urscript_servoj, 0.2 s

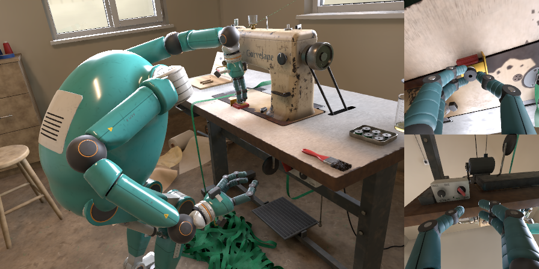R joints -43 3 29 108 5 64 -54, 94 -487 669, 97 -19 14, 19 98 0, 26, tips 0 -22 145, 12 21 147, -12 21 147. L joints 144 5 -73 70 94 -92 -34, 406 -245 798, 12 -5 -99, 65 76 4, 13, tips 0 16 145, 12 -16 146, -12 -12 145. Torso joints 228. Base. Camera -509 -930 1150, 65 65 -40, 67 -73 -11
servoj([-0.7527, 0.0481, 0.5021, 1.8802, 0.0939, 1.1107, -0.9368]) # right
rq_move(203) # right
set_thumb([0.000, -0.022, 0.145]) # right
set_index([0.012, 0.021, 0.147]) # right
set_middle([-0.012, 0.021, 0.147]) # right
servoj([2.5078, 0.0817, -1.2761, 1.2195, 1.6394, -1.6055, -0.6014]) # left
rq_move(229) # left
set_thumb([0.000, 0.016, 0.145]) # left
set_index([0.012, -0.016, 0.146]) # left
set_middle([-0.012, -0.012, 0.145]) # left
set_torso([0.228])
set_base([0.000, 0.000, 0.0000])

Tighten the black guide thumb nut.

rq_move(202) # right
set_thumb([0.000, -0.022, 0.146]) # right
servoj([2.5129, 0.0823, -1.2732, 1.2194, 1.6396, -1.6099, -0.6060]) # left
set_thumb([0.000, 0.017, 0.145]) # left
set_index([0.012, -0.017, 0.146]) # left
set_middle([-0.012, -0.014, 0.145]) # left
